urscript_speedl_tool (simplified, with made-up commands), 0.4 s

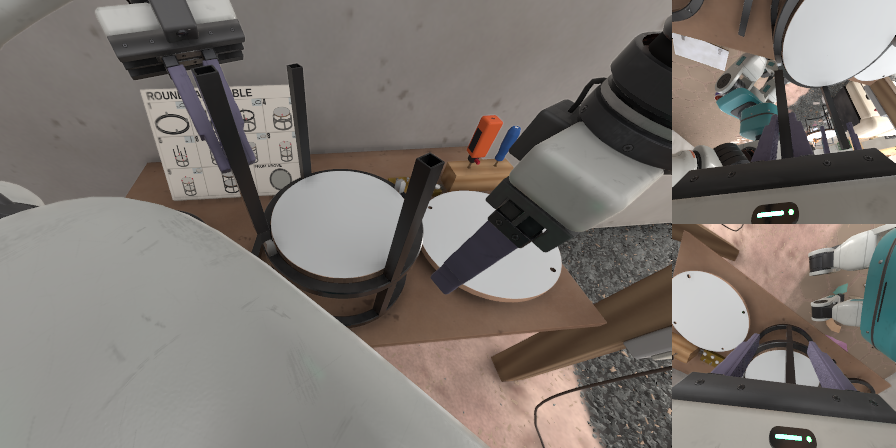R 156 239 153, -8 99 13, -84 1 -54, 90. L -124 186 261, 37 72 -59, 85 0 53, 19. Base. Head 40 50. Camera 1160, 0 77 64, 100 0 0

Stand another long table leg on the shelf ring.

right: speedl(in_tool([0.000, 0.000, 0.000, 0.00, 0.00, 0.00]), a=5)
right: rq_move(76)
left: speedl(in_tool([0.003, 0.005, 0.013, 0.01, -0.04, -0.01]), a=5)
left: rq_move(254)
set_base([0.000, 0.000, 0.000])
set_head([0.00, 0.00])
